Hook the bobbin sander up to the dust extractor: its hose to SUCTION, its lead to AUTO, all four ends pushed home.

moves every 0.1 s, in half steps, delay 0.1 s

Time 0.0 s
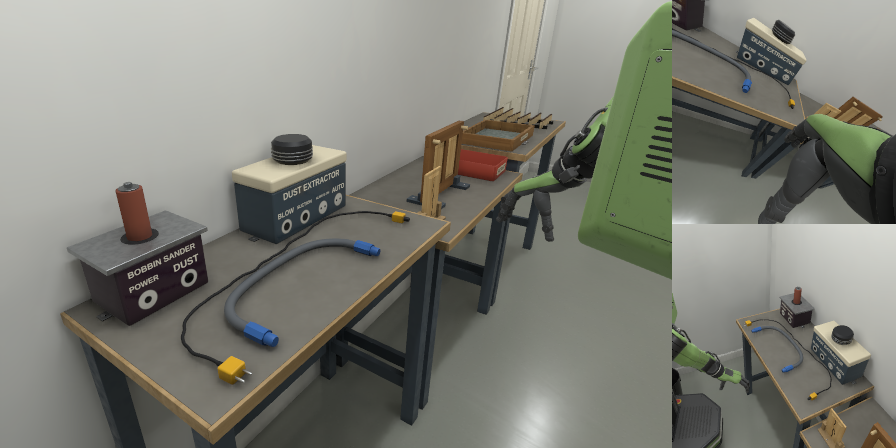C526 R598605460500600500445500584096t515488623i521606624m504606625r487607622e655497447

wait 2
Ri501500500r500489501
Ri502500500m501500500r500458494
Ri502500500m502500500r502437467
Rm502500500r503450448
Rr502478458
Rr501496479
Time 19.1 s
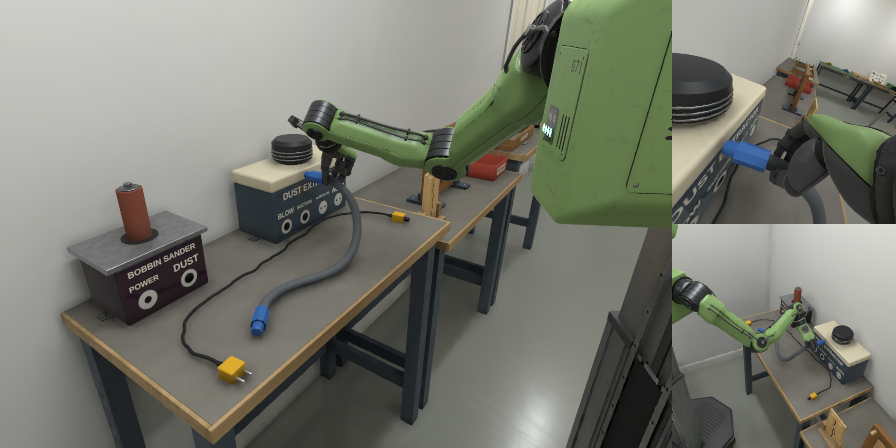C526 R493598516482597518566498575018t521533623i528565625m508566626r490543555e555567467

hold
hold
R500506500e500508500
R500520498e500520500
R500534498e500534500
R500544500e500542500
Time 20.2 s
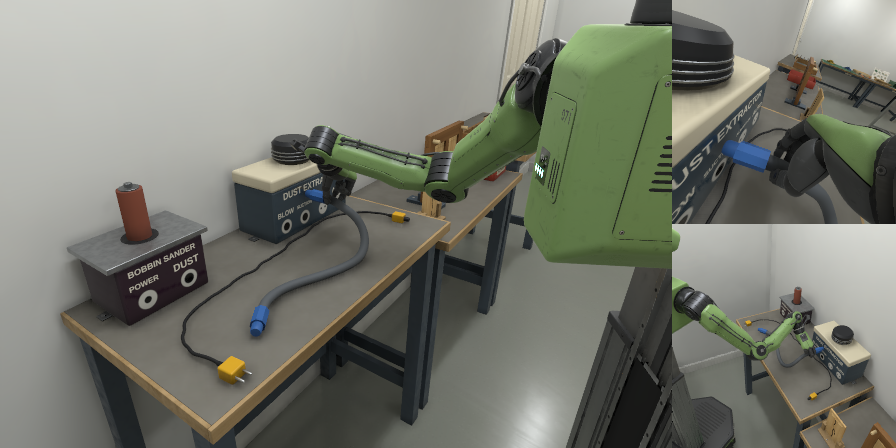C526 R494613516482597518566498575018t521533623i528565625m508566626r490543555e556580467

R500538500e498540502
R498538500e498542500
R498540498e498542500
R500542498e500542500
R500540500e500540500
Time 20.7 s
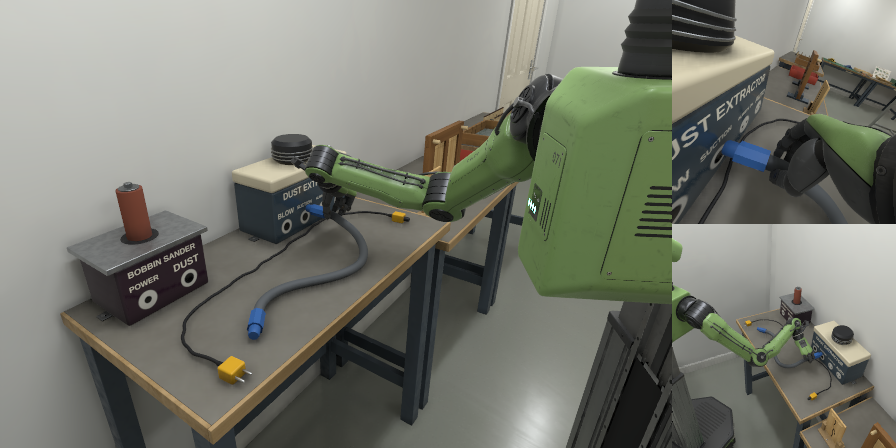C526 R494624516482597518566498575018t521533623i528565625m508566626r490543555e556592467

R500530500e498538502
R500514500e497524503
hold
hold
hold
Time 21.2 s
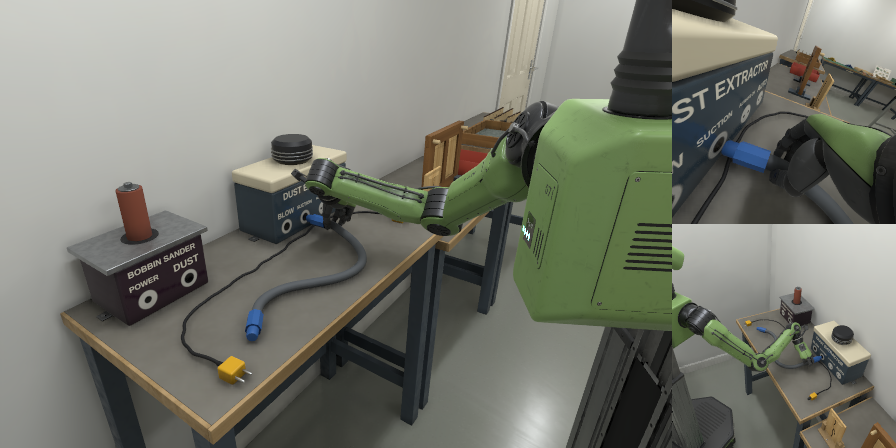C526 R494630517482597518566498575018t521533623i528565625m508566626r490543555e555599467

hold
hold
R496500499500502502500
R492500500497504503500
R491500502
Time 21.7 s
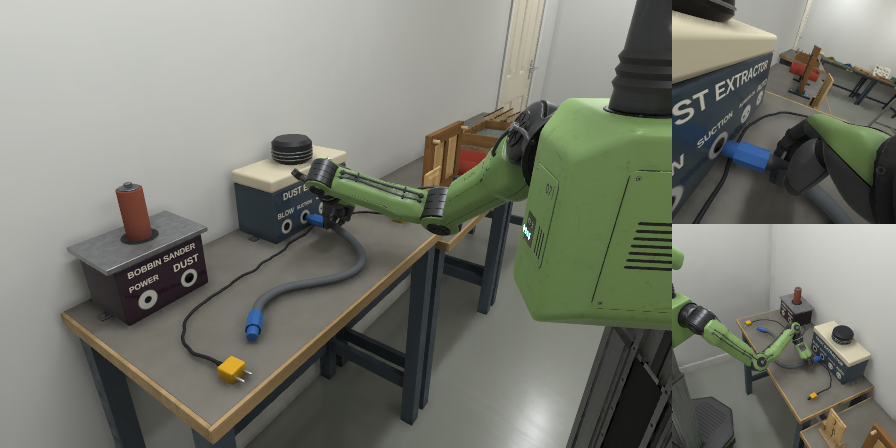C526 R493630517481596518567499575018t521533623i528565625m508566626r490543555e555599467

R491500504500502502500
R490500506500502502500
R488500508498500502500
R486500507498500502500
R486498509498500502500
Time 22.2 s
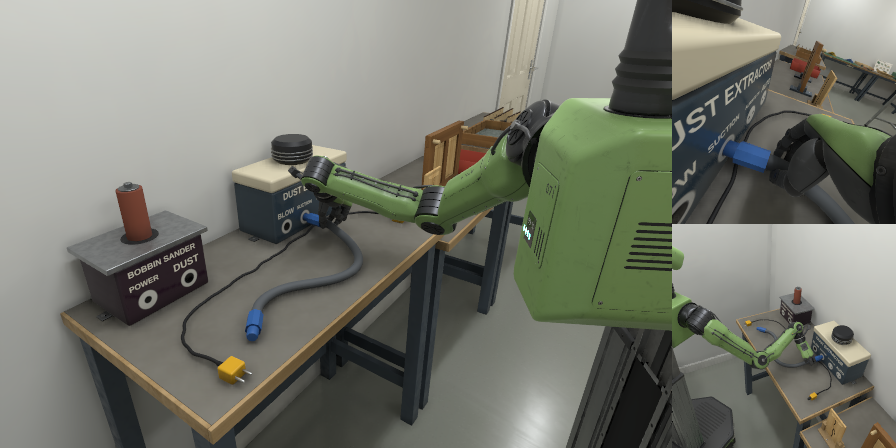C526 R490630518480596516567502574018t521533623i528565625m508566626r490543555e552598467

R485498511497500503500
R483500513
R482502515498498502500
R482498516
R480498518499496504500m497472485
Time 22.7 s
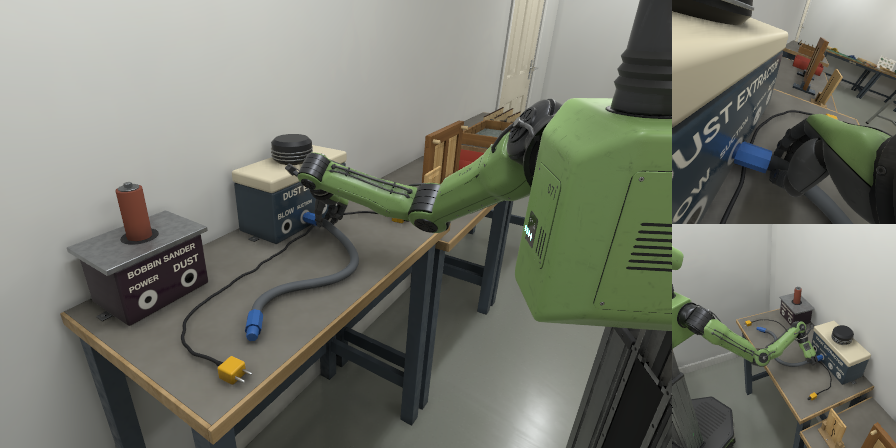C526 R488630520479597514567505574017t521533623i528565625m508566626r490543555e548597467

R475500519499496504500
R474500523499496504500
R472502525501494504500
hold
R477500521503494505500
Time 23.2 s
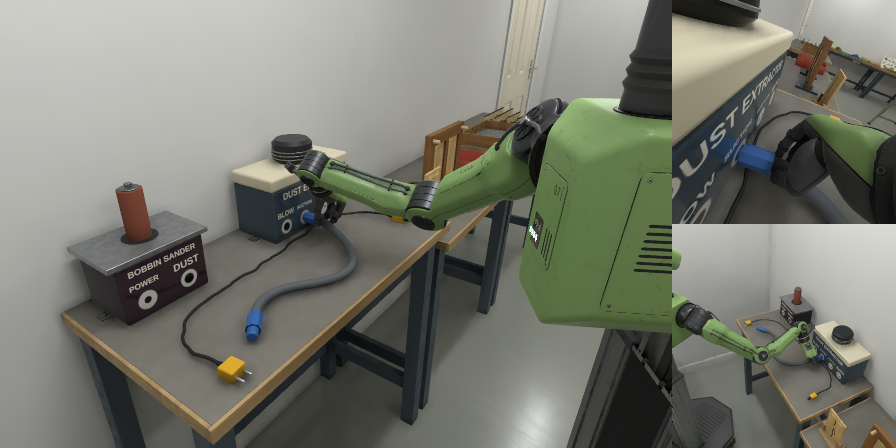C526 R487630521478597511566506575017t519533623i527565625m505565626r490543555e546596466

R484502515503496503500
R491500504505500503500
R496500499503504503500
R503500497502504500500
R503500497502502500500
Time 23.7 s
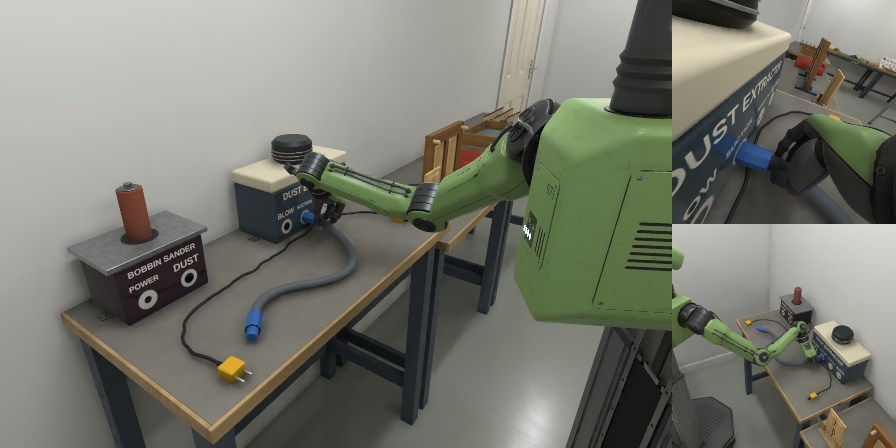C526 R487630521478596514567505574017t520533623i527565625m505565626r490543555e548597467

R500500498
R500500500
hold
R500500500
Rt500537481i493480492m500480490r500499502
Rt497512496i495494498m501494497r500499505
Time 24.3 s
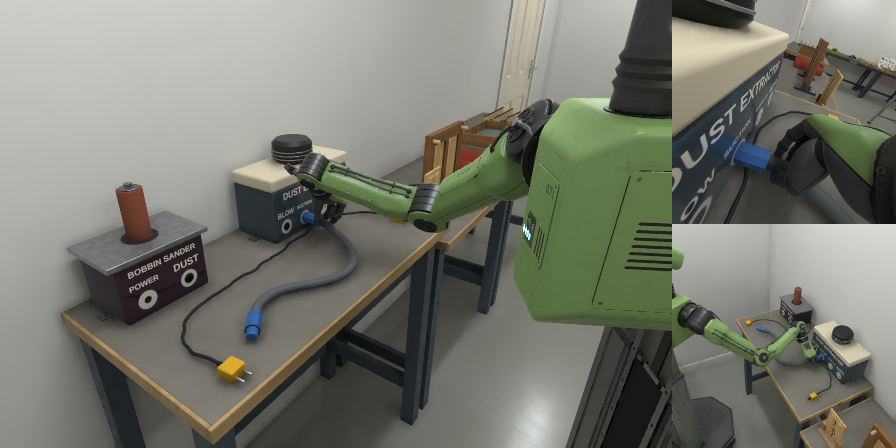C526 R487630521478596515567504574017t520533623i528565625m505565626r490543555e548597467

Rt495493501i497504500m501505499r500498509
Rt495490501i498505500m501506500r500498508
Rt494489501m501506500r500499505
Rt498494500m500503500
R498498498t500499500m500501500r500500501
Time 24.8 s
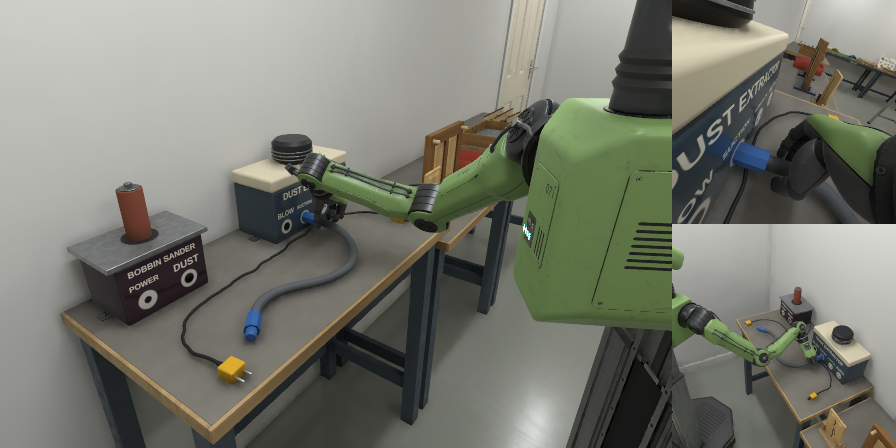C526 R487630521478596515567504574031t515524624i524570625m506570625r490540565e549597467

R499496496t500497500i500503500m500503500
R506482491500500498500t500492500i500509500m500508500
R515466487503500497500i500508500
R511458486512492501500
R501460486519480508500
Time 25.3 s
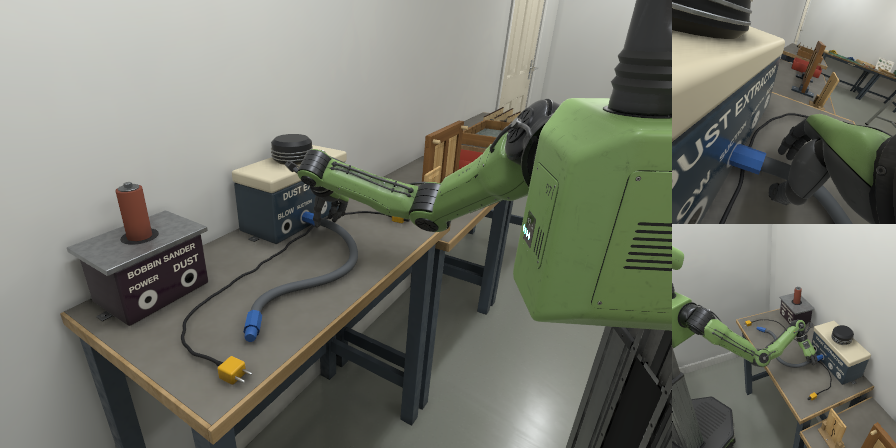C526 R489627519479596516567502574047t515516624i524578626m506578625r490540566e550597467

R491468484526468514500
R482474478529460519500
R480482471528456523500
R479490467525452524500
R478498462521450523500
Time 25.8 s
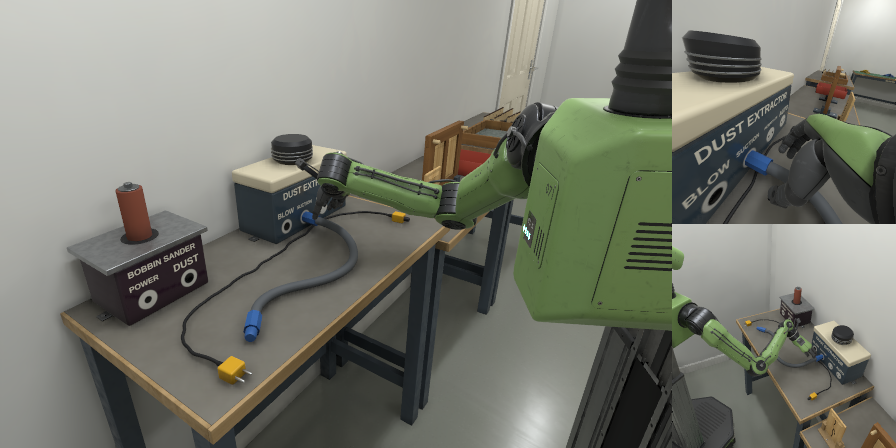C526 R486618514460587529543491590050t515514624i524579625m506579625r490540566e566597471

R477502458516448520500
R477504456512446519500
R479502458509444516500
R480502459505442513500
R480502461500442510500
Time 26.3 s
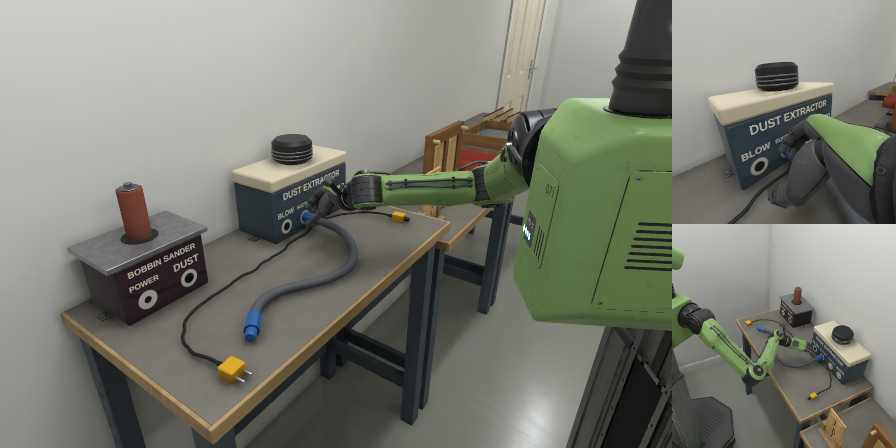C526 R479617503434573514499480598050t515514624i524579625m506579625r490540566e585586479

R480502463495442505500
R483502466494442501500
R487502466491442496500
R495502466490444492500
R503502468490444490500
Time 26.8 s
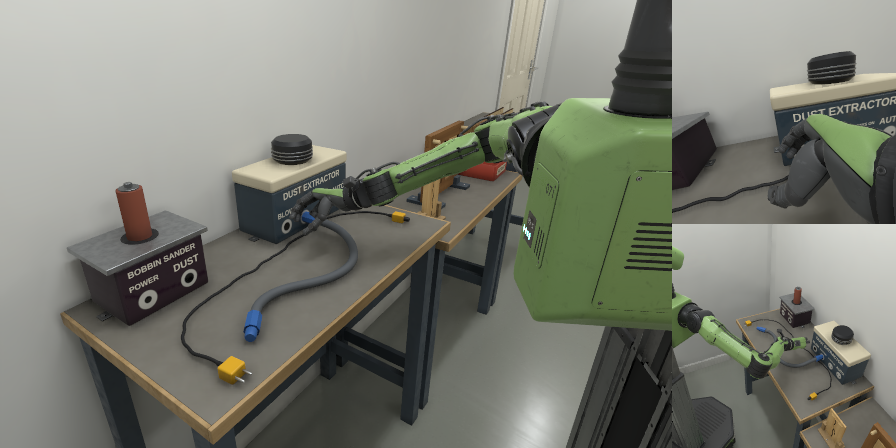C526 R474618492434571474449483584050t515514624i524579625m506579625r490540566e587562488

R511500468489444487500
R521496470487444485500
R529492470487446485500
R535490471487450485500
R536488475489456485500
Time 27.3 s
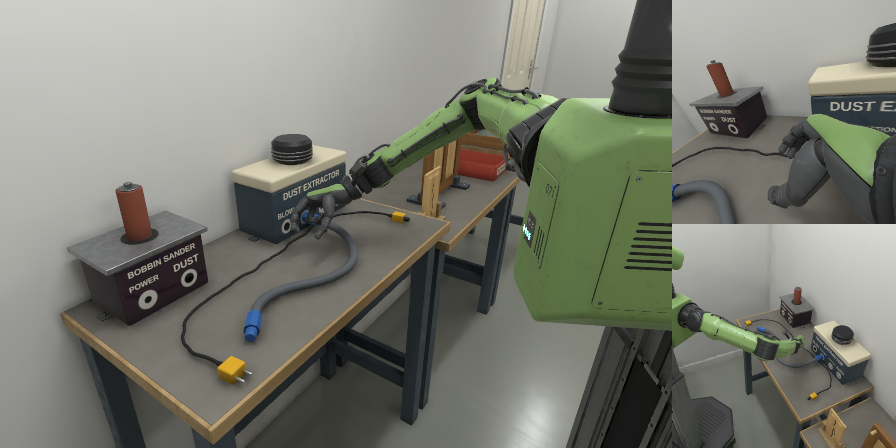C526 R479618482465572440413499549050t515514624i524579625m506579625r490540566e577544491

R531486480490466488500
R524488485492474490500
R514494491495486493500
hold
hold
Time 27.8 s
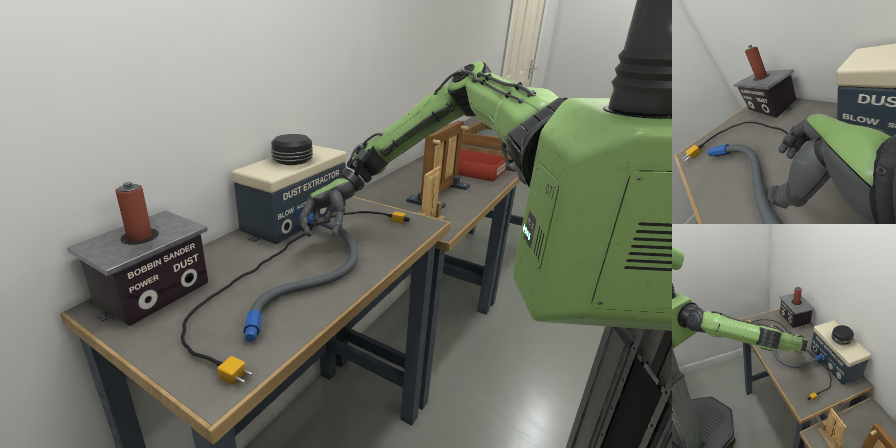C526 R487615477491569428403511522050t515514624i524579625m506579625r490540566e571537490

R500498500
hold
B500500501
B500500509
B500500525
R498500498 B500500543
R497500495 B500500557
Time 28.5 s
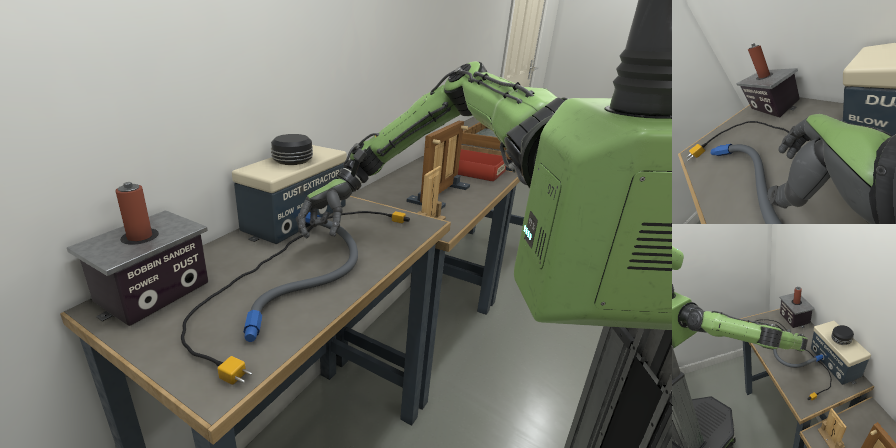C526 R484615474494569428403511519050t515514624i524579625m506579625r490540566e567537490

B500500565
R498498498 B500500567
R500498498 B501500564
B501500556
B501500544
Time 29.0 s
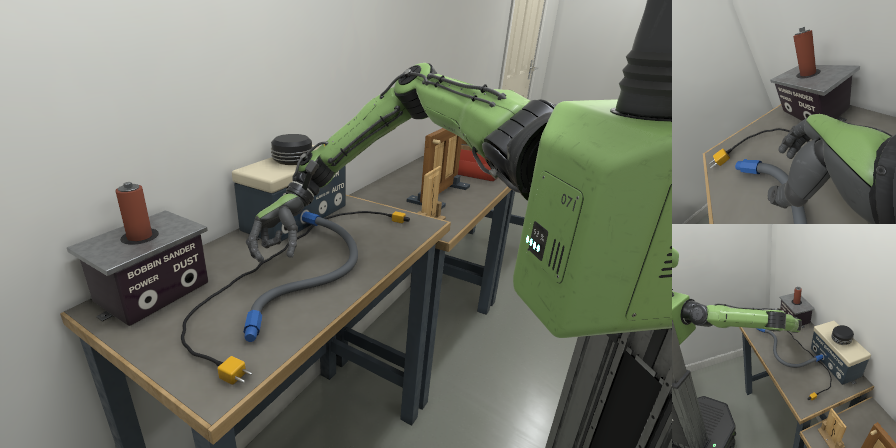C526 R461615446511569428401512496050t515514624i524579625m506579625r490540566e538537481

B501500528
R502500502 B501500511
R503500505
hold
hold
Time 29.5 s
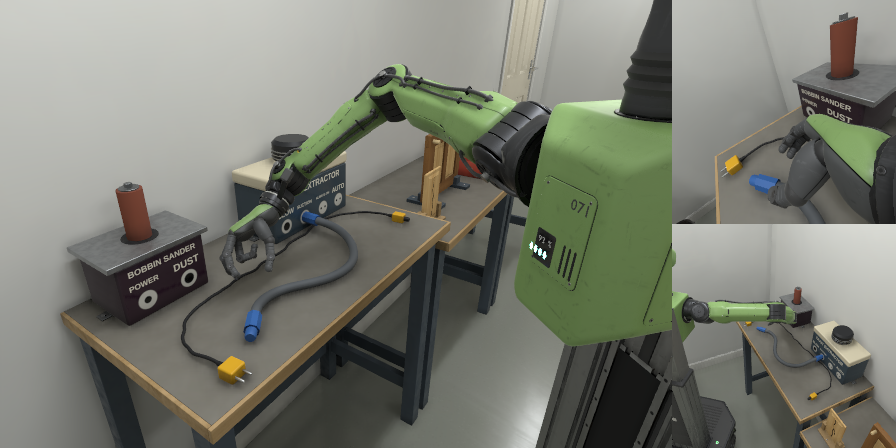C526 R453615434517569430402512487050t515514624i524579625m506579625r490540566e527537476

hold
hold
R500506500
R500518500e500518500
R500530500e500530500
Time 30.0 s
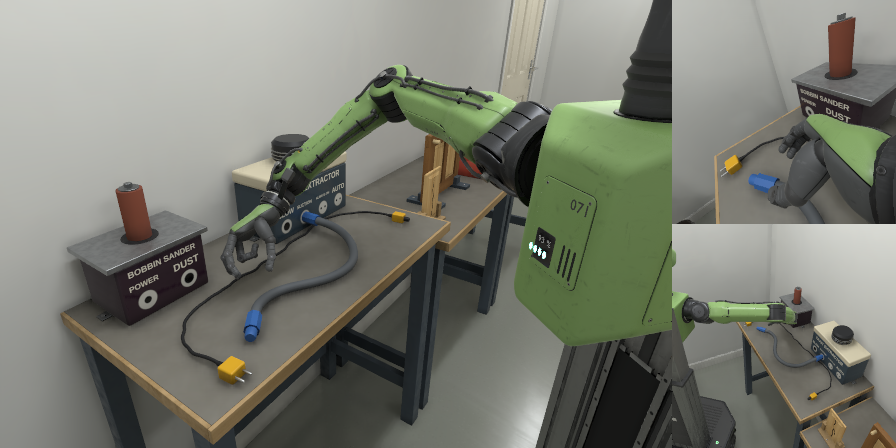C526 R454615435517569429401512487050t515514624i524579625m506579625r490540566e527538476

R500532500e500532500
R500520500e500522500
Re500508500
R500500498
hold
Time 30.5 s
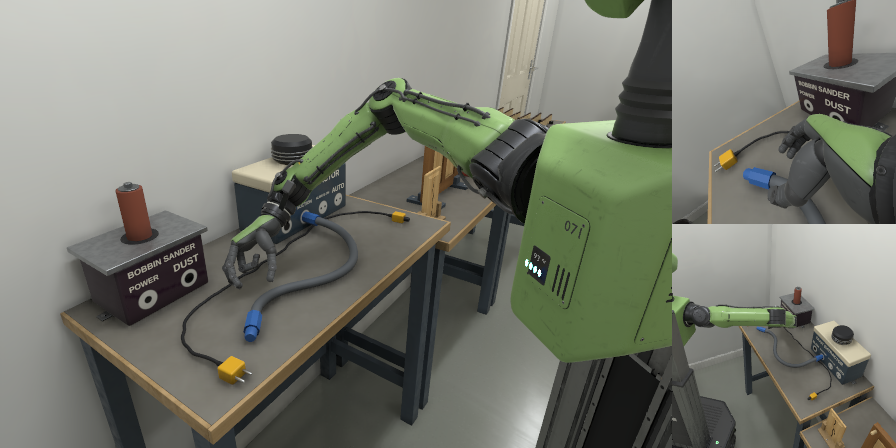C526 R454621435517569429401512487050t515514624i524579625m506579625r490540566e527544476

hold
hold
R501520494505504505500t500506500i500495500m500495500
R505538487510508508500
R507538487512506509500i500495500m500495500
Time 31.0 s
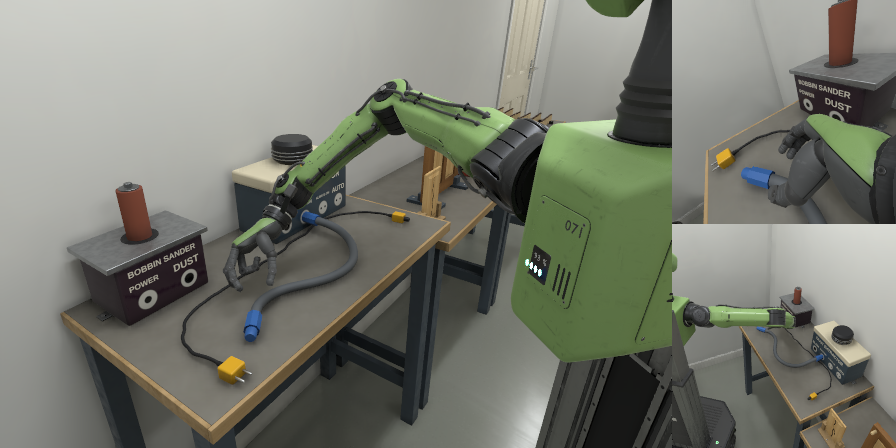C526 R454624434514571431401510490045t515517624i524577626m506577625r490540566e528544477

R504528491513504507500t501504500
R502522492511504505500t501515497i499492498m500493498r500500498
R502522490513504505500t500504500i500497500m500498500r500500499
R501524488519502508500t500497500i500501500m500501500r500500501
R501526488525502510500t500495501i500500501m500499501r500500501
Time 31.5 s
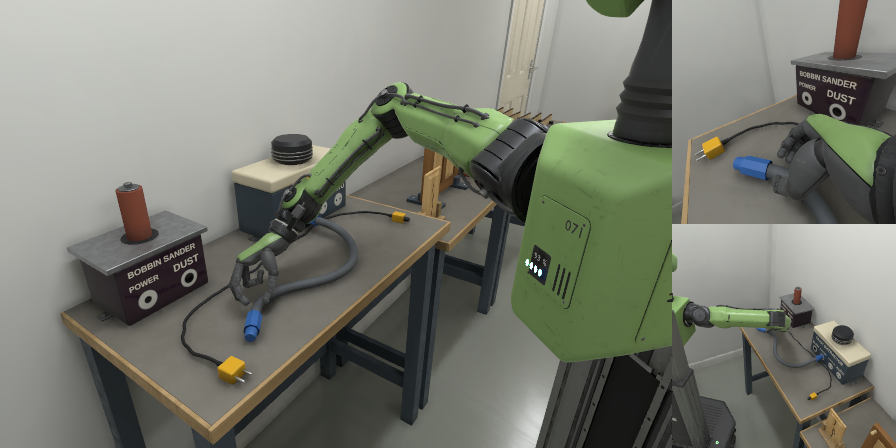C526 R455632432507580440400505495028t515527623i523570625m506571625r490540565e529546477

R502522490525500510500t500503500i500498500m500498500
R502514492521500507500t500501500i500498500
R501506496512500503500t501509498i500495499m500496499r500500499
Rt500498500i501500500m500500501r500500501
R500500500t500497501i500501501m500501501r500500501
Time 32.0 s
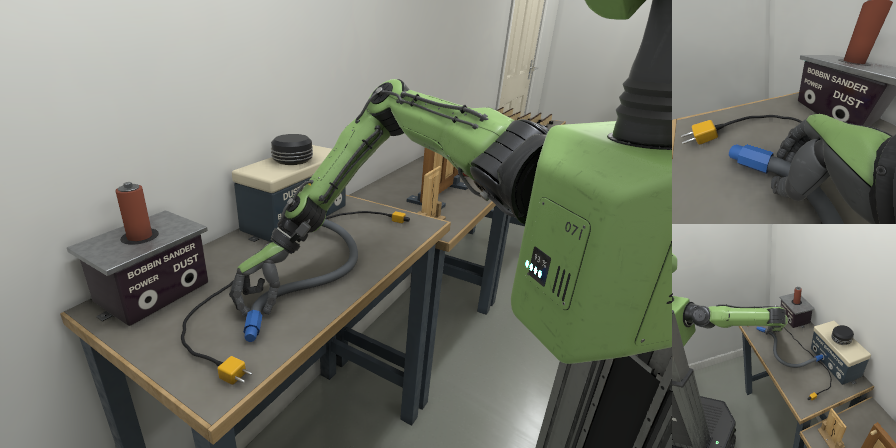C526 R455636430502589454400500495024t516529623i523568625m506568624r490540566e526544476

Rt499499502i500498501m500497501
Ri500495500m500495500
Rt500505500i500493500m500494500
Rt500506500i500493500m500494500
Rt500506500i500493500m500494500
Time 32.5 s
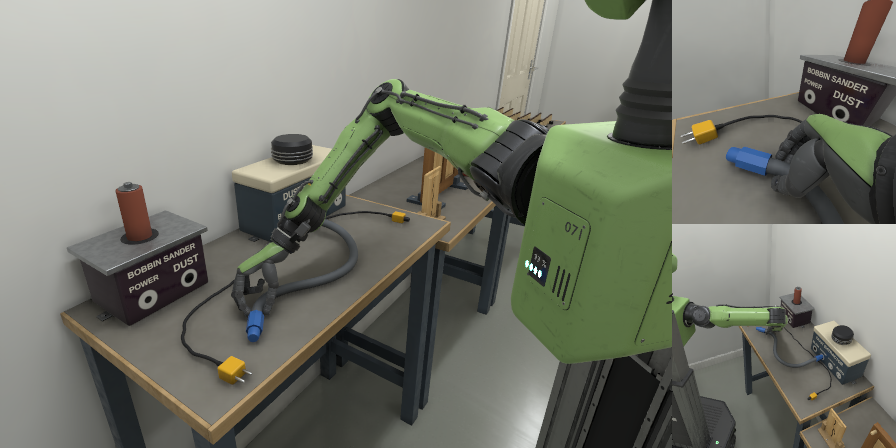C526 R455636430502589454400500495021t515528625i524564626m506564626r490540567e526544476

Rt500507499i500492499m500494499
Rt500503499i499496499m500492499
hold
Rt500506499i499495499m500496498
Rt502526492i498486495m499488494r500500498
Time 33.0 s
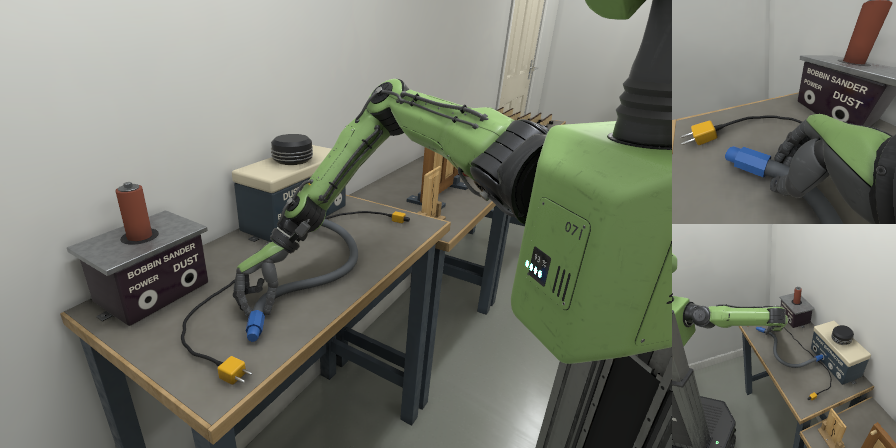C526 R454636430502589454400500496021t515525625i524561626m507561627r490540567e526544476

Rt505545480i496477490m498479488r500500497
Rt508556466i494470485m497472482r500500497
Rr500500497
Ri491472486r500500497
Ri493470485r500500497
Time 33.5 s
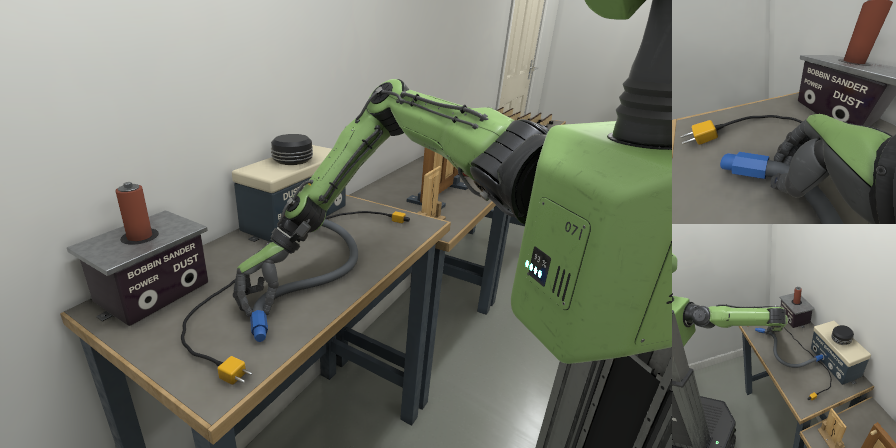C526 R455636430502589454400500495017t516529625i525560626m507562626r490540563e526544476

Rm498470483r500500497
Rt507554466m497470482r500501497
R500500500r500501497
R500494502494496499500i493469484
R496482499490492498500r500501498
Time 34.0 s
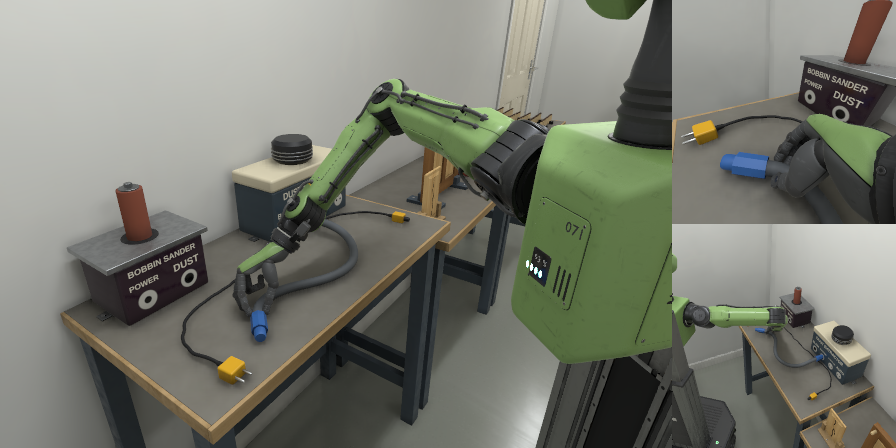C526 R455636430502589454400500495017t516529625i525561626m507562627r490541558e526544476

R478460489489498504500t506552469i493470485m498471483
R462442479489508512500t505546476i494474488m498474486r500501498
R453436471487524520500t504540482i495477491m499478489r500501498
R457440470487538524500t502533487i496481493m499481491
R476462480487544520500t503538483i494479491m500479489r500501499
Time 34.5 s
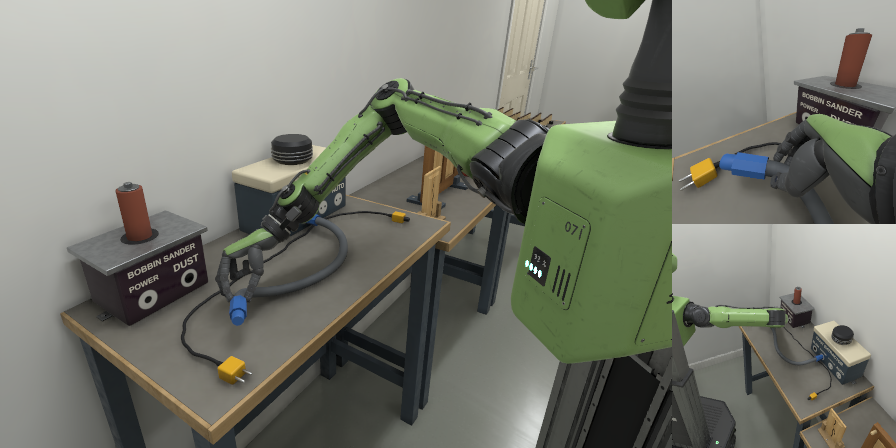C526 R446623425489583445401490505017t517528625i527560626m504561627r490543555e528544477

R497488493491544512500t504544479i493476490m502478488r500501500
R506502499492536507500t505548475i493473488m501475486r500500501
R508502502493526505500t507552471i496470486m501474486
R504500501495514503500t508555466i496468484m501472484
hold
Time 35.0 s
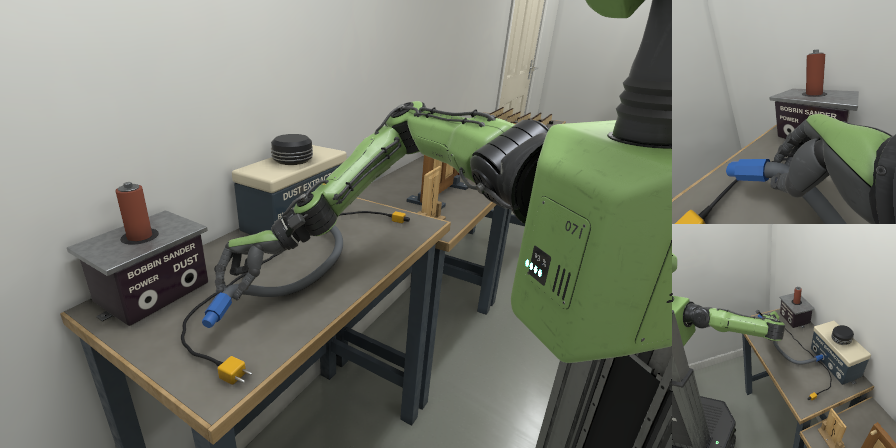C526 R444620424464576447409483537017t516528625i524560627m505560626r490543555e537556480

hold
hold
hold
hold
B497500492
B491500475
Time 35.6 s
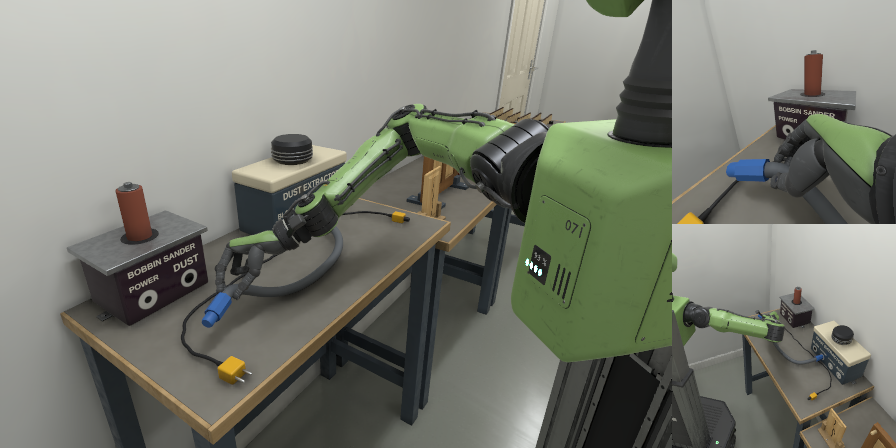C526 R444620424463576447409482538017t516528625i524560627m505560626r490543555e537557480

R502500500500502500500 B485501457
B482501447
Rt507554467 B482501449
R500500500t505549474i494473487m499475486r500500499 B486501462
Rt504542481i495476490m499479490r500501498 B494500481
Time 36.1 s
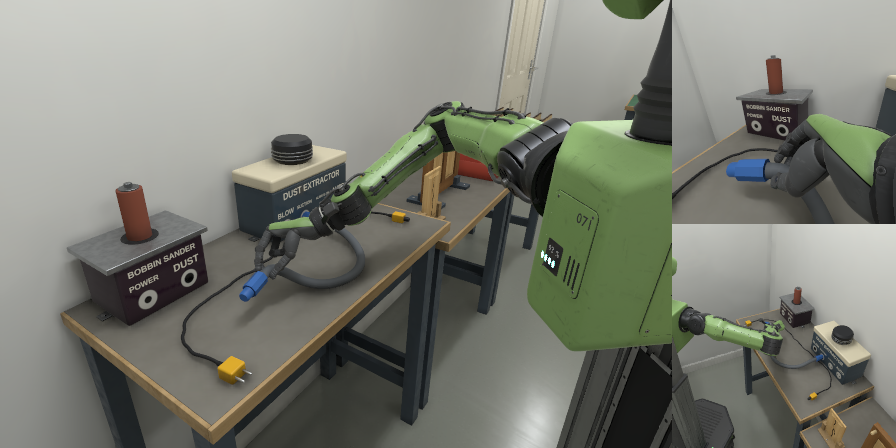C526 R462620445456576453416483551017t516529625i524560627m505560626r490543555e562557487

R497500497t502535486i496480492m500482492
Rt501532489i494483494m497483493r500501500
Rt500534488i492483494r500500501
hold
Ri495482493
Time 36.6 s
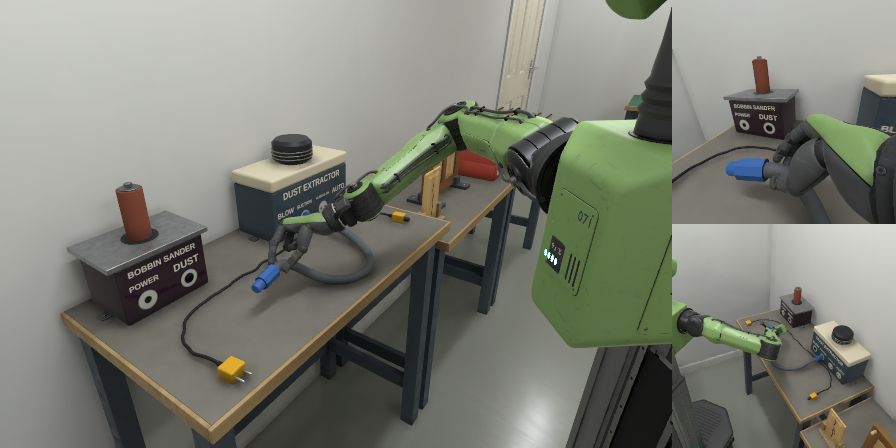C526 R465620450454576454417483554018t517527626i526560627m507560626r490544555e567557488

hold
hold
hold
R502496500497508503500
R502494500494520509500r500499501
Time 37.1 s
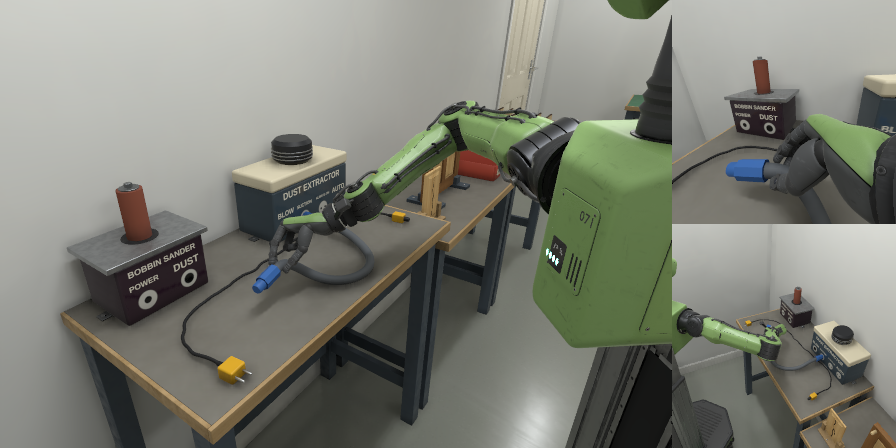C526 R466620449454576454417483553018t517527626i525559627m506560626r490544555e567557488

R502492500489530514500
R500492498484538515500e544624475
R497494495481544512500
R491496494475550509500
R482498490470550506500
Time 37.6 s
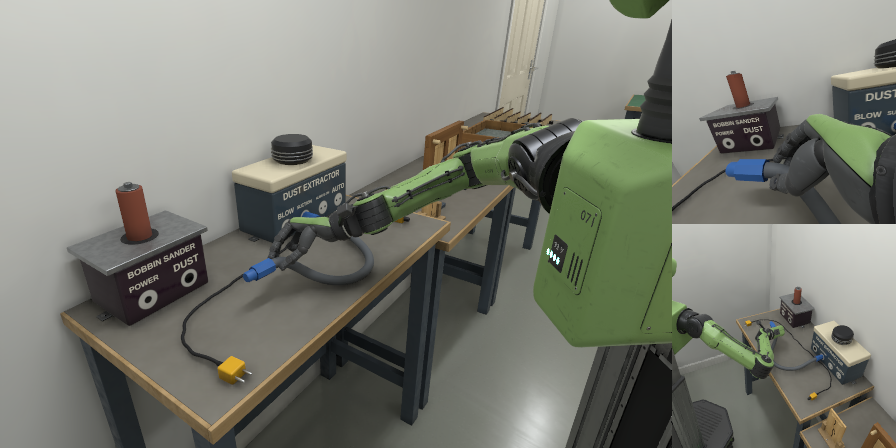C526 R465618450434566463439482577018t517527626i525559627m506560626r490543556e576582483

R476500487467548501500
R471500483464546496500
R467500482461544493500
R465502482457542490500t502539484i495480492m499481491
R465504482457540490500t503544480i494477490m499479489
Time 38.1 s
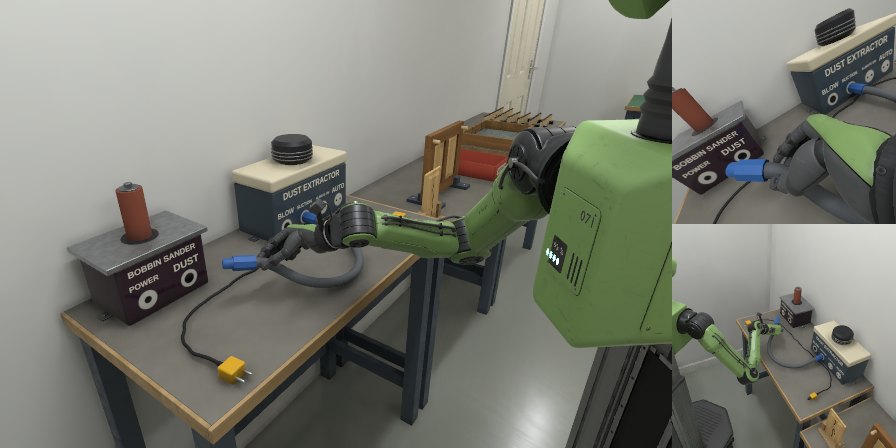C526 R458618447421556476478511597018t517527626i525559627m506560626r490543556e566616458

R466508480457538490500t504549476i493475488m499477487
R466512478457538492500t505553471i492472486m500475485
R466520478457540492500t504547477i493476489m499478488r500501499
R466526478457540492500t502540484i493480492m498481491
R466530476458540495500t501534488i495482493m499484493
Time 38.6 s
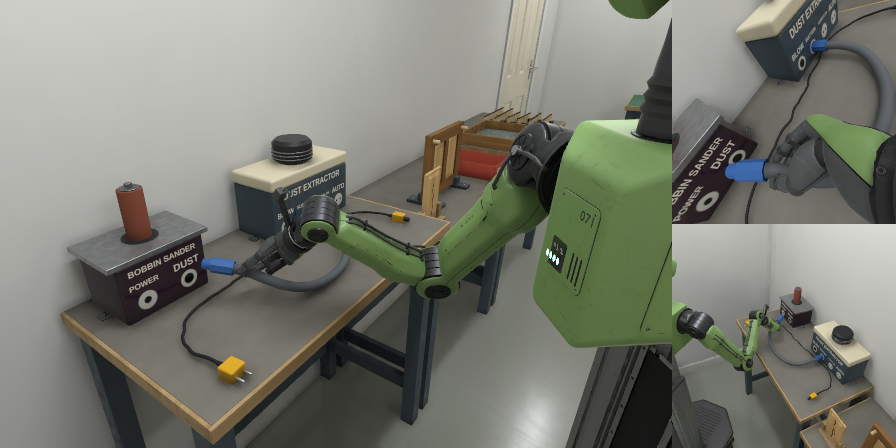C526 R448621442417554483515551585017t517527626i526559627m506559626r490543556e546622438

R466532476460542497500t502536486i497480492m500483492
R467530480463540500500t502534488i498481493m501484493
R469526485469536501500
R474520488477530501500
R481516492484522500500r500499500
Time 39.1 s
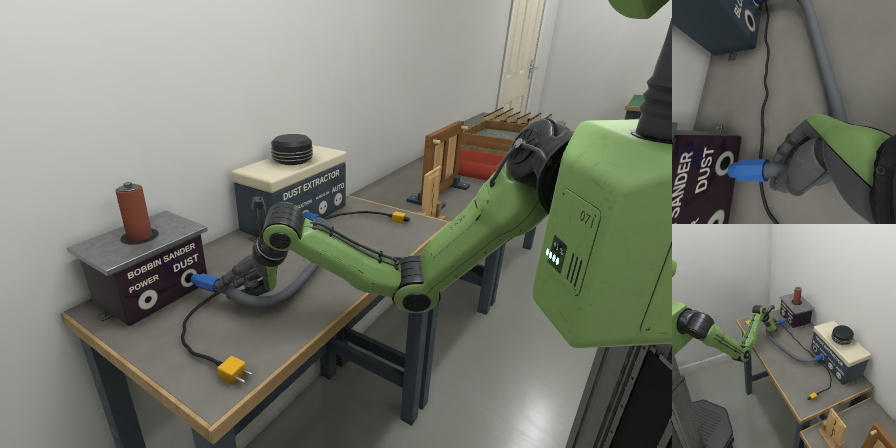C526 R439629437414550495541575552018t517527626i526559627m506559626r490544555e533620427

R489508495491512502500t502537485i494481492m499483491
Rt503542482i493478491m498480490
Rt504547478i493476489m498478488
Rt505551474i495472487m495476487
Rt506555469i497469485m496474485
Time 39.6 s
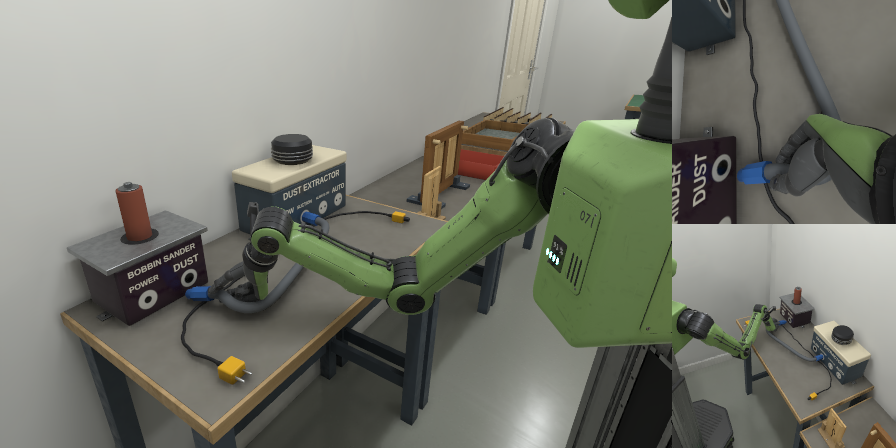C526 R436631436413549500545579541018t516527626i521560627m509559626r490543555e531619425

Rt506558464i493468483m498472483
hold
hold
hold
hold
